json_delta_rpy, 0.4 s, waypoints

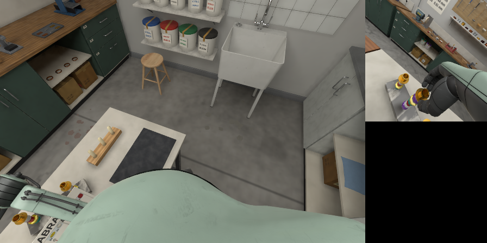R 386 494 202, 1 0 -100, 58 81 0, 36, tips 19 28 149, 31 83 150, 8 83 149, -14 48 79. Base. Camera 98 -23 878, 53 -18 -83, -32 -95 0

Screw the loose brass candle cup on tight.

{"arm": {"position": {"x": 0.4, "y": 0.9, "z": -0.1}, "rotation": {"roll": 0.2, "pitch": 0.5, "yaw": 37.0}, "grip": 0.32, "thumb": {"thumb_x": 0.1, "thumb_y": -0.6, "thumb_z": 0.0}, "index": {"index_x": 0.0, "index_y": -0.1, "index_z": 0.0}, "middle": {"middle_x": 0.0, "middle_y": -0.7, "middle_z": 0.0}, "ring": {"ring_x": 0.0, "ring_y": 0.0, "ring_z": -0.2}}, "base": {"forward": -0.1, "left": -0.1, "turn_left": 0.0}}
